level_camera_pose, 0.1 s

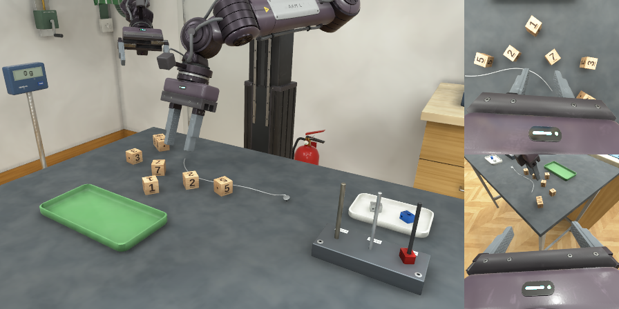R -238 168 1069, 22 52 -82, -94 -10 -31, 110. L -105 273 715, -22 93 -28, -78 0 62, 46. Camera 334, 0 39 92, 100 0 0
R440542517522552418406490469110 L474568429478593472422500562046

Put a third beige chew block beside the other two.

R441542517 L478568421472593478439500579046
